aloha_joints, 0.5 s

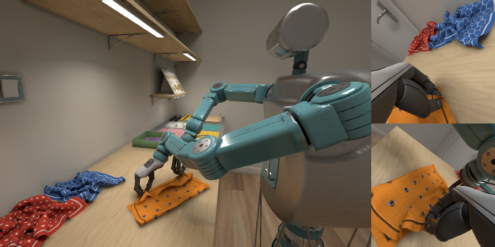R joints 103 37 -125 106 67 -21 23, 477 -88 824, 1 2 -100, 48 88 2, 0, tips 15 43 122, 21 57 124, 4 57 124. L joints 68 -5 -74 54 17 -96 105, 595 44 794, 2 2 -100, -64 -77 -3, 0, tips 16 -41 122, 21 -55 124, 4 -57 124. Torso joints 269. Base. Camera 308 655 1220, 20 -96 -22, -98 -20 1
[1.195, -0.090, -1.291, 0.937, 0.305, -1.678, 1.835, 0.00, 0.016, -0.041, 0.122, 0.021, -0.055, 0.124, 0.004, -0.057, 0.124, 1.792, 0.639, -2.177, 1.852, 1.162, -0.365, 0.397, 0.00, 0.015, 0.043, 0.122, 0.021, 0.057, 0.124, 0.004, 0.057, 0.124, 0.269, 0.000, 0.000, 0.000]

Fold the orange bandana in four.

[1.245, -0.057, -1.342, 0.972, 0.388, -1.693, 1.850, 0.00, 0.016, -0.048, 0.120, 0.021, -0.050, 0.122, 0.004, -0.055, 0.123, 1.791, 0.639, -2.178, 1.851, 1.162, -0.364, 0.397, 0.00, 0.016, 0.048, 0.120, 0.021, 0.052, 0.123, 0.004, 0.057, 0.124, 0.269, 0.000, 0.000, 0.000]
